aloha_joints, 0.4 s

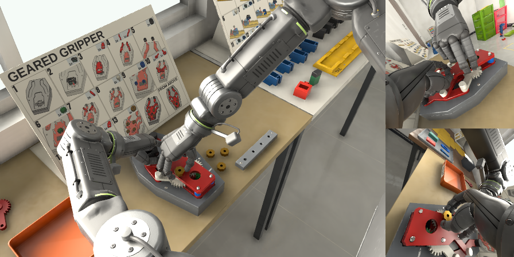R joints 124 23 -145 109 117 -9 -3, 494 -49 77, 0 0 -100, 49 87 0, 25, tips 13 20 104, 20 57 105, 6 59 106, -9 36 49, -18 34 45. L joints 79 3 -90 32 138 -80 -74, 557 -42 53, -32 -17 -93, 14 97 -22, 0, tips 27 -65 79, 24 -93 101, 4 -33 53, -8 -32 49, -19 -32 46. Torso joints 605. Base. Camera 200 315 701, 40 -57 -72, -81 -59 1
[1.381, 0.045, -1.580, 0.556, 2.409, -1.405, -1.292, 0.00, 0.027, -0.065, 0.079, 0.024, -0.093, 0.101, 0.004, -0.033, 0.053, -0.008, -0.032, 0.049, -0.019, -0.032, 0.046, 2.170, 0.403, -2.533, 1.904, 2.050, -0.165, -0.049, 0.32, 0.013, 0.020, 0.104, 0.020, 0.057, 0.105, 0.006, 0.059, 0.106, -0.009, 0.036, 0.049, -0.018, 0.034, 0.045, 0.605, 0.000, 0.000, 0.000]

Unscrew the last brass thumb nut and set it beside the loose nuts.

[1.380, 0.041, -1.586, 0.551, 2.402, -1.402, -1.290, 0.00, 0.027, -0.065, 0.079, 0.022, -0.085, 0.104, 0.004, -0.033, 0.053, -0.008, -0.032, 0.050, -0.018, -0.032, 0.046, 2.071, 0.492, -2.346, 2.016, 1.047, -0.517, 1.199, 0.31, 0.013, 0.021, 0.104, 0.020, 0.057, 0.105, 0.005, 0.059, 0.106, -0.009, 0.036, 0.052, -0.017, 0.034, 0.046, 0.605, 0.000, 0.000, 0.000]
